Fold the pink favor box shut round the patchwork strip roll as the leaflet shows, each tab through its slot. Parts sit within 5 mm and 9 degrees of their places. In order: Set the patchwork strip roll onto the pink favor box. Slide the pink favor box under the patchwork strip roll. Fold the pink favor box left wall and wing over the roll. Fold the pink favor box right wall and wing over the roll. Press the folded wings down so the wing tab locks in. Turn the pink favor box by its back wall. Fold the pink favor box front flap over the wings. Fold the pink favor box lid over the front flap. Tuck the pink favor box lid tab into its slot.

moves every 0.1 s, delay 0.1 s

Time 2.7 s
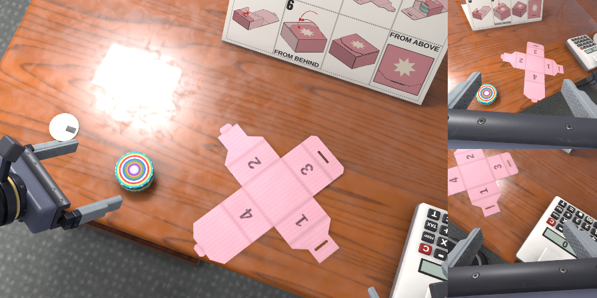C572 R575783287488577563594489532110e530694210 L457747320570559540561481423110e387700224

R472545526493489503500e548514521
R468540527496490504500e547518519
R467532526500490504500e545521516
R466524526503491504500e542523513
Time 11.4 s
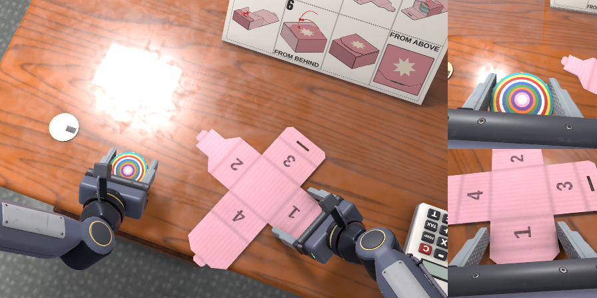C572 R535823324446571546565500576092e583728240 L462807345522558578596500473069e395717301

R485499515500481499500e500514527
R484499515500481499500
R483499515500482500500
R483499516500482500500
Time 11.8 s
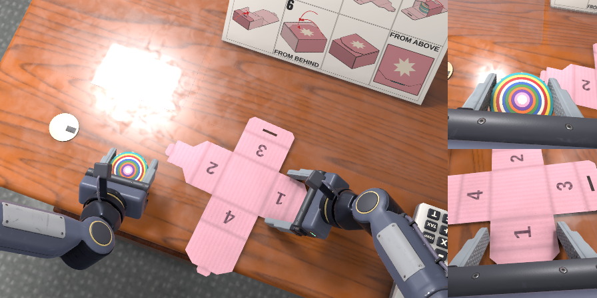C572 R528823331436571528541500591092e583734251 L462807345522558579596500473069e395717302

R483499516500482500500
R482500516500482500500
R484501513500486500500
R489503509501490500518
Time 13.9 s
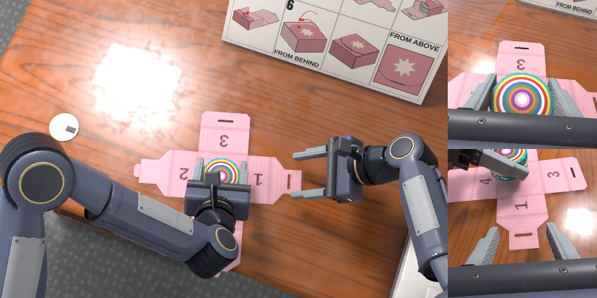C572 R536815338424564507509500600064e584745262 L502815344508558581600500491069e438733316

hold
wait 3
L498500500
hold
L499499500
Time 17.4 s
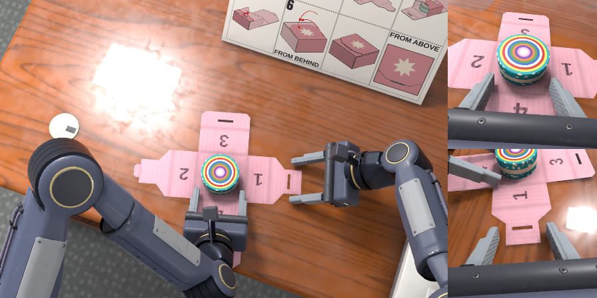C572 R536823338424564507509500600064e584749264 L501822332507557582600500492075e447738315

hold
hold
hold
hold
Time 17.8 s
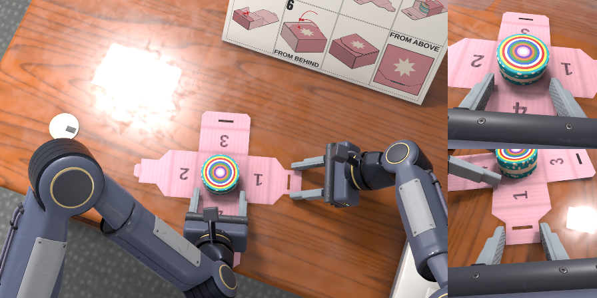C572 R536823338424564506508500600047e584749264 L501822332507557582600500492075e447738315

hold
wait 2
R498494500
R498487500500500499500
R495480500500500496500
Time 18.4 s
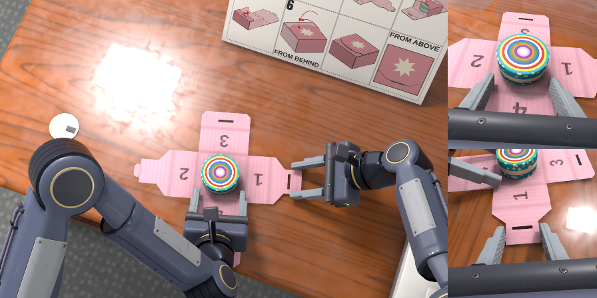C572 R536822338424564506508500600047e584749264 L501822332507557582600500492075e447738315

R493477500499500493500
R491476501499500489500
R489476501499500487500
R486478501499500487500
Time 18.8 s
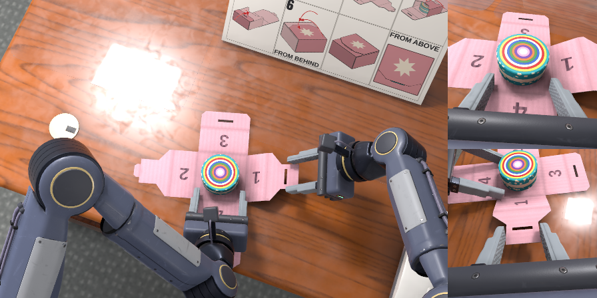C572 R533813338433574506508500600047e580739264 L501822332507557582600500492075e447738315

R485481501499500487500e482477502
R487485500499500489500e485483502
R491491500500500493517e489489502
R498498499500500499500 L499502500
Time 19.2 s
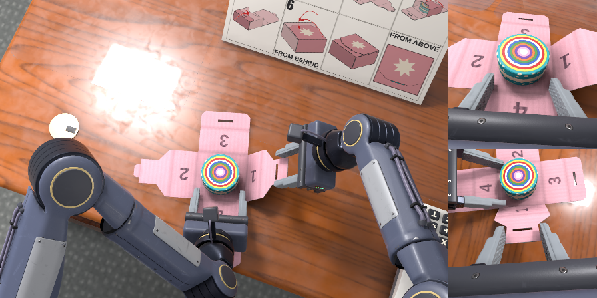C572 R527806339447585505509500600047e572728264 L501822332507557582600500492075e447738315

R504503499500500505500
R510509499501499510500
R512514498501499513500
R512517498501500514500
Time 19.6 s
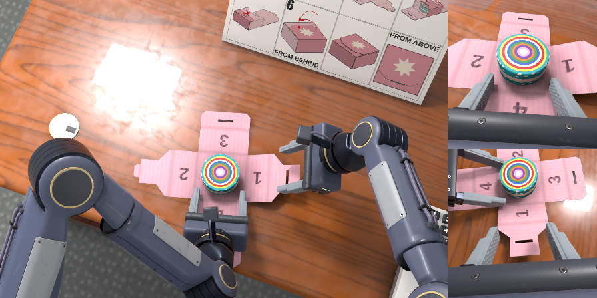C572 R530808339440580505508500600064e574730264 L501822332507557582600500492075e447738315

R512518498501500513500
R514518498501500510500
R517518498501500507500
R519518498501500505500
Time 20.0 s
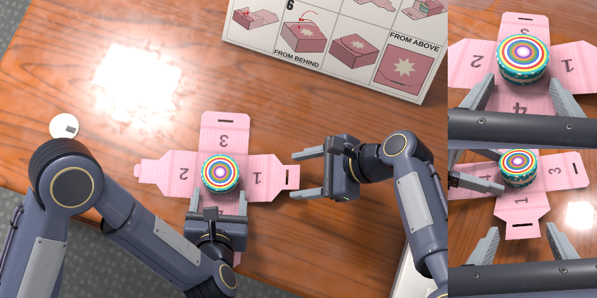C572 R536816338427568506508500600064e582742263 L501822332507557582600500492075e447738315

R519516498500500504500
R511509498
R503503499
hold
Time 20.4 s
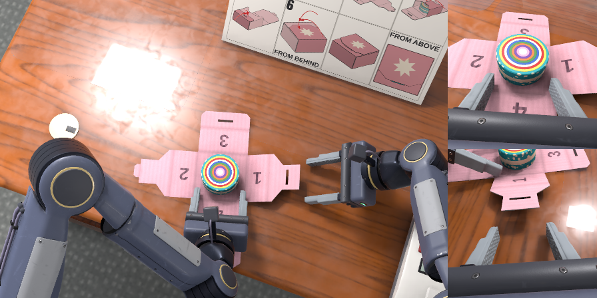C572 R543822337423564506508500600064e585750263 L501822332507557582600500492075e447738315

R499499499500500500472
hold
hold
hold
hold
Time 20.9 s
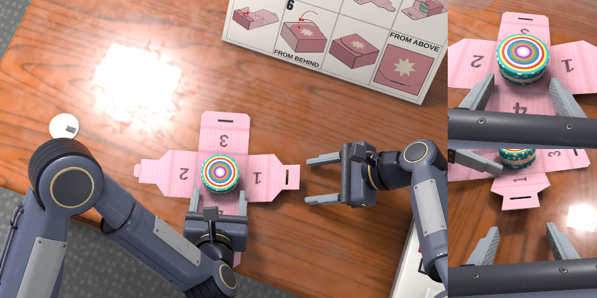C572 R543822337423564506508500600064e585750263 L501822332507557582600500492075e447738315

hold
hold
hold
R498499500
R489498501
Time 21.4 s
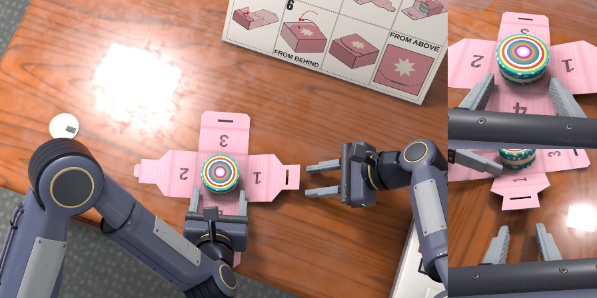C572 R543822337423564506508500600036e585750263 L501822332507557582600500492075e447738315

R480493501
R479480501501500503500e499494497
R482468501501501507500
R480466501
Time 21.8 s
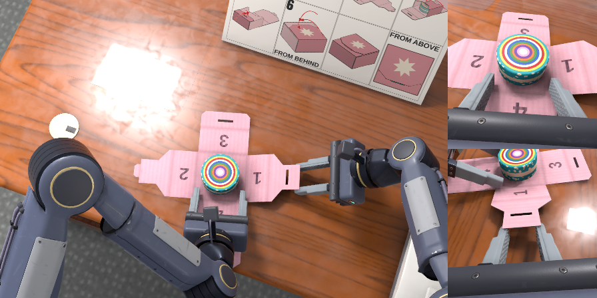C572 R537818338422563506508500600036e584748263 L501822332507557582600500492075e447738315

R473470502
R468476502
R466482502
R466488502
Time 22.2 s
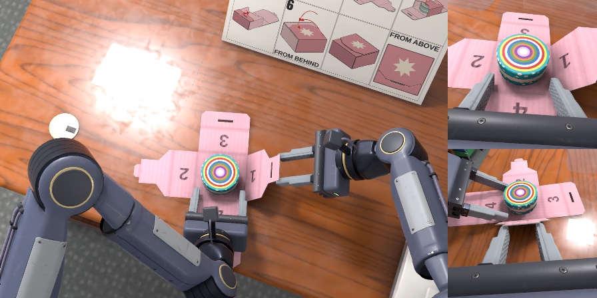C572 R528807339420559507509500600036e582741263 L501822332507557582600500492075e447738315

R469494502
R477501501e498504507
R483507501e500507507
R488510500
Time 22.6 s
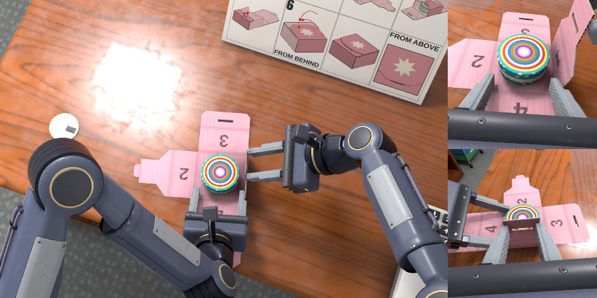C572 R514803340420559507508500600036e579739265 L501822332506557582600500492074e447738315

R489510500
R491509500
R492507500
R493507500
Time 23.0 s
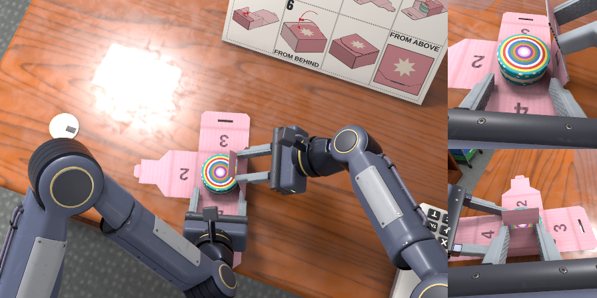C572 R509807340420559507508500600036e578741268 L501822332506557582600500492074e447738315

R494507500
R495508499
R496508499
R498506500
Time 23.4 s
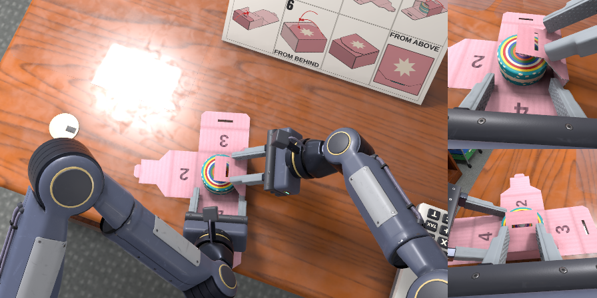C572 R507811340420559507509500600036e578743269 L501822332506557582600500492075e447738315

R500502500500500500540
R503493499500500500540
R508485499500500500540
R514484499500500500540
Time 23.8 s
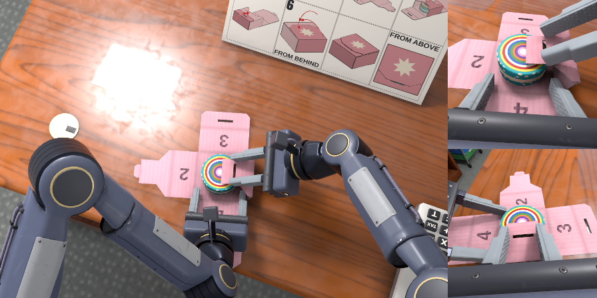C572 R507812340419559507508500600036e578743269 L501822332507557582600500492075e447738315

R516489498500500500540
R510494498500500500540
R503497499500499500540
R499499499500499500540
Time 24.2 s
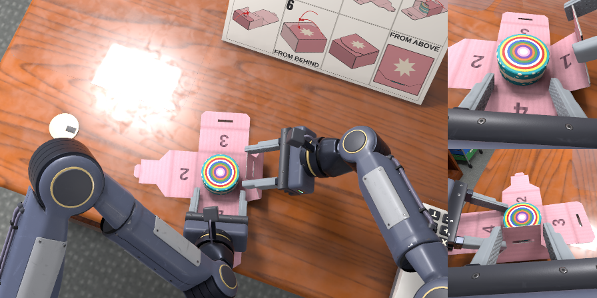C572 R513807340419559507509500600063e579741266 L501822332507557582600500492075e447738315

R499500499500500500534
hold
hold
hold
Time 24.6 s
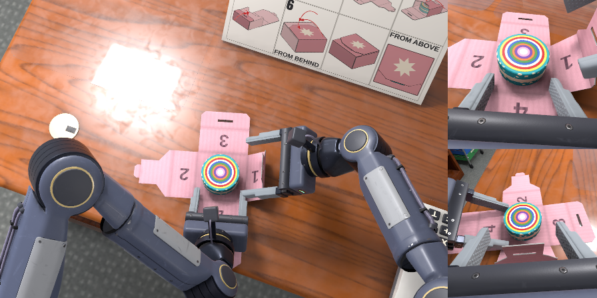C572 R513807340419559506508501600097e579741266 L501822332507557582600500492075e447738315

hold
L498496488
L496491479499502500489
L494491485500508500500e489492500
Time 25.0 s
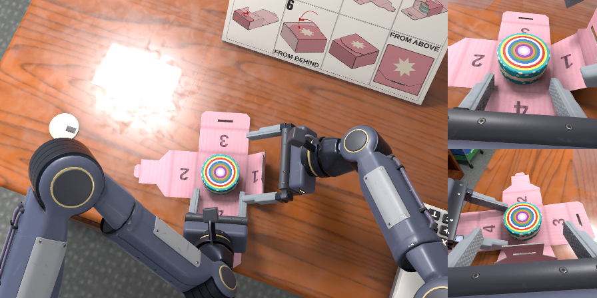C572 R513807340419559506508501600110e579741266 L501822330507557582600500492075e447738315

L491495497499515501500
L486496504499518501500
R499500500 L483495505499519500500
R500506499 L482495504499519500500
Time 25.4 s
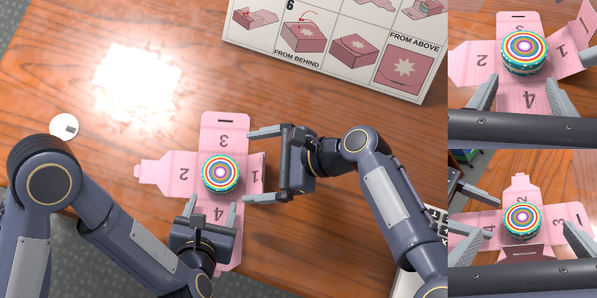C572 R513807340419559506508501600110e579741266 L497819328521558579597501474064e438733315

R501513499 L481496503499519501500
R502520499 L480496503499519501500
R502522499501500501500 L481495503499519501500
R497522499 L481495503500519501500
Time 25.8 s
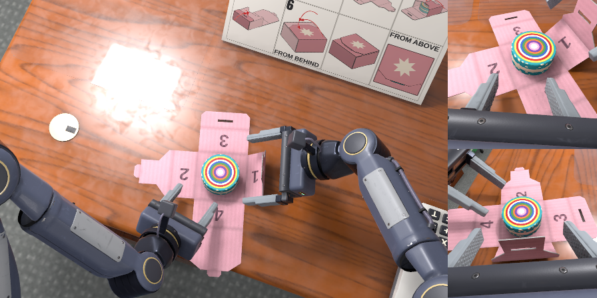C572 R514812340419559506508501600110e580744268 L490818329541560569585501448064e417727314

R490520500e501515508 L481495503500519500500
R481513501e498512510 L481496503499519500500
R478509501 L480495503499519501500
R484508500500500500500 L481495502499519501500
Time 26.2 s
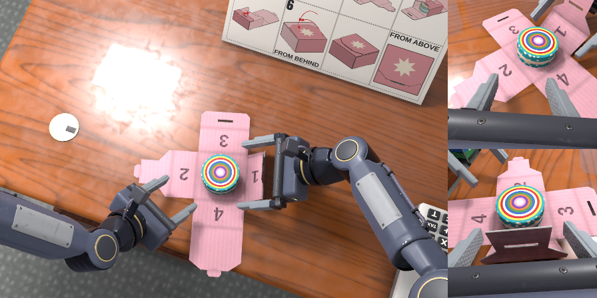C572 R511820340419558507508500600110e580750270 L483816331556560556570502428064e396722307

R492509499 L481496502499519500500
R497506499 L480496502499519500500
L479496503499519501500
L482497506499519501500
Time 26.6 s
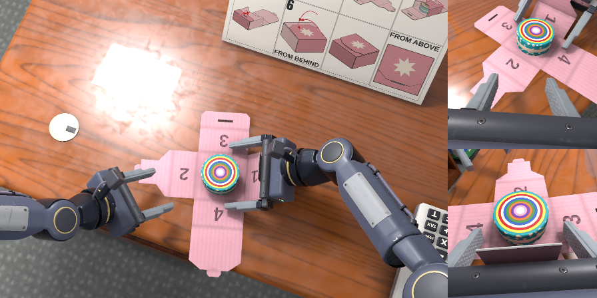C572 R505822340418557507508500600110e580751273 L473814332570562536544501410064e377724298

L485499509499519501500
L490501513499519501500
L496503516499519500500
L500506516499519500500
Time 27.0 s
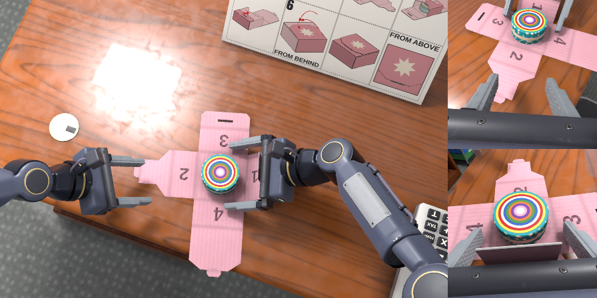C572 R505822340418557507508500600110e580752273 L466814336576564514517501402064e364735296

L501509515499518501500
L502514510499511501500
L501518506500504500500
L500516502
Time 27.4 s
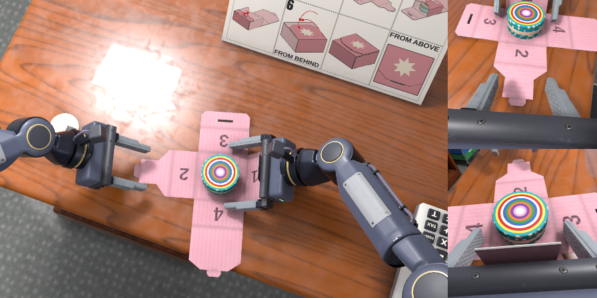C572 R505822340418557507508500600110e580752273 L467818343577564495493499400064e365746304

L500511501
hold
L500501499
L500500499500500501471
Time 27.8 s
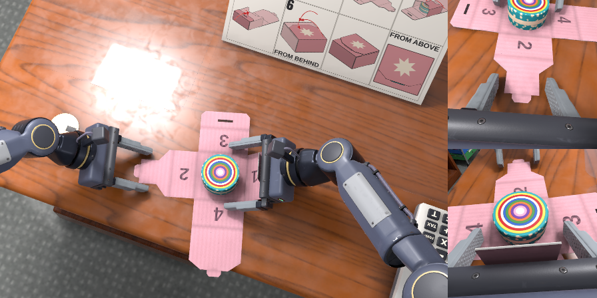C572 R505822340418557507508500600110e580752273 L467823343577564494493500400064e365750306

hold
hold
hold
hold
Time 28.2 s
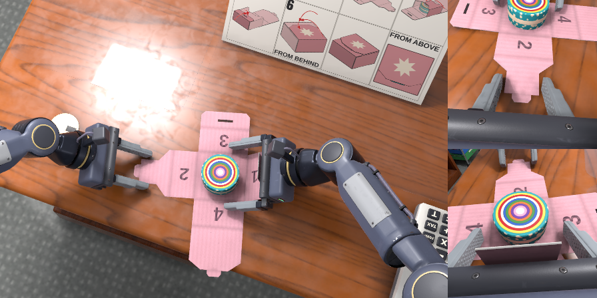C572 R505822340418557507508500600110e580752273 L467823343576564494493500400047e365749306

hold
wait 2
L501495499500500500507
L502488499e500496498
L504480499
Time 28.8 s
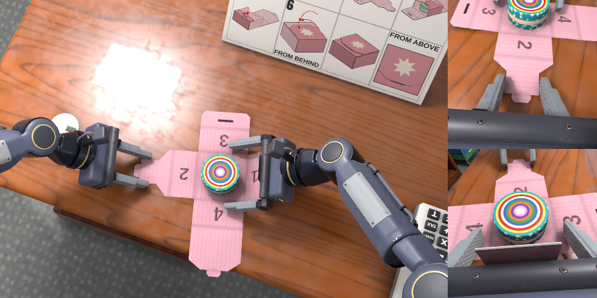C572 R505822340418557507508500600110e580752273 L467822344576564494493500400047e365749306

L506477498500500502500
L509475498500500505500
L511476498500500507500
L513479498501500509500
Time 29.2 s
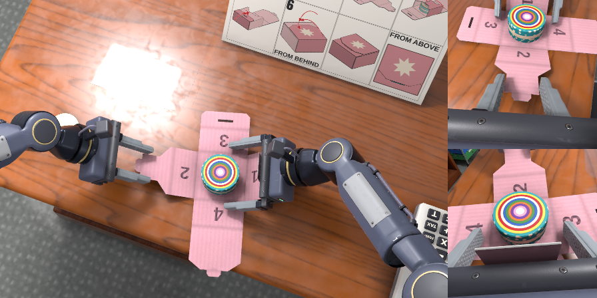C572 R505822340418557507508500600110e580752273 L468815343574567495493500400047e368741305

L512484498501500508516
L505494499500501502500
L495504500500500496500
L490512501500500492500
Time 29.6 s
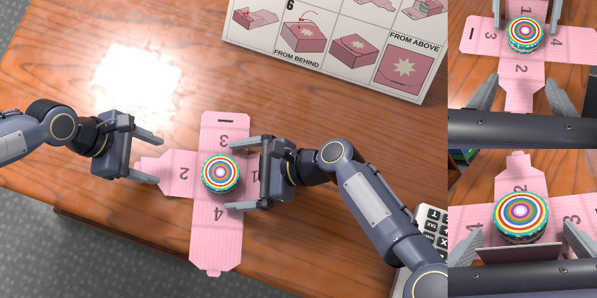C572 R506822340418557507508500600110e580752273 L473807343567574495492500400063e376731304

L489516500500500491500
L491518500499500492500e479532503
L492519500499500494500e483530503
L493519500500500493500
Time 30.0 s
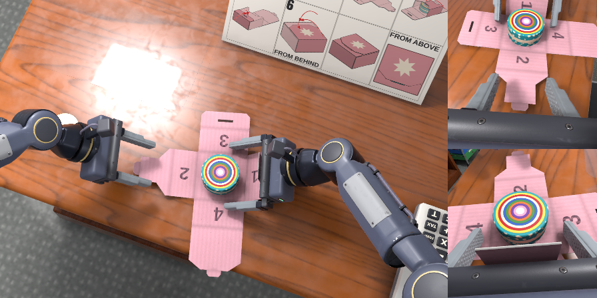C572 R505822340418557507508500600110e580752273 L469813343574567494493500400063e367742305

L493517500500500491500
L496509500500500493500
L498503499
L500500499500500500500
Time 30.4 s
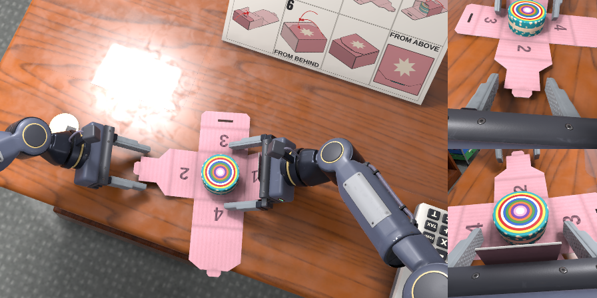C572 R505822340418557507508500600110e580752273 L466821344581558494492500400063e361755305

L500499499500500501497
hold
L500500499500500500500
hold
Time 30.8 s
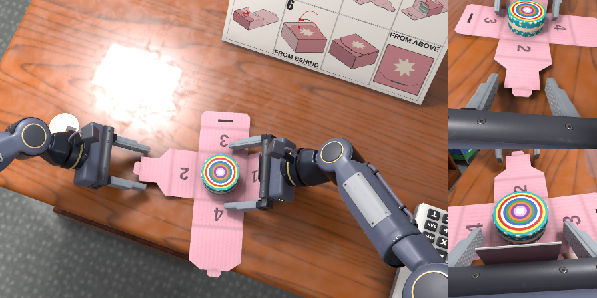C572 R505822340418557507508500600110e580752273 L466821343582558494492500400063e361755304

L500499500500500500497
hold
L500499499500500500497
hold
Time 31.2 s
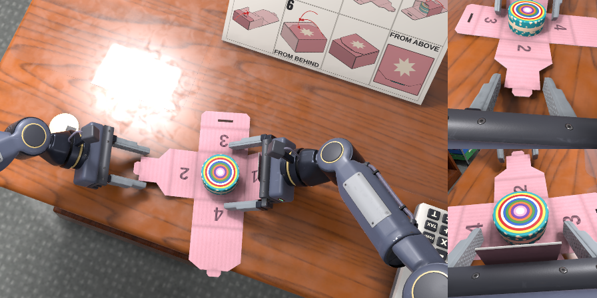C572 R505822340418557507508500600110e580752273 L466821344582557494492500400057e361755305

L500500499500500500497
hold
L501500499500500500497
hold
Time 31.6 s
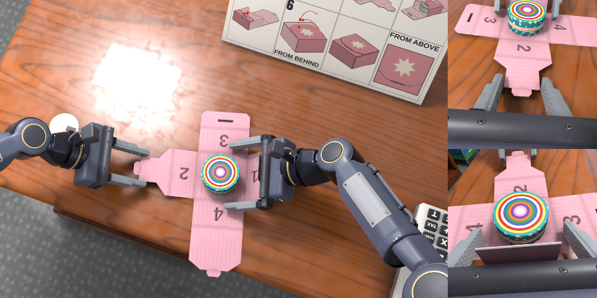C572 R505822340418557507508500600110e580752273 L466821343582557494492500400051e361755305

L500499500500500500497
hold
L500499500500500500497
hold
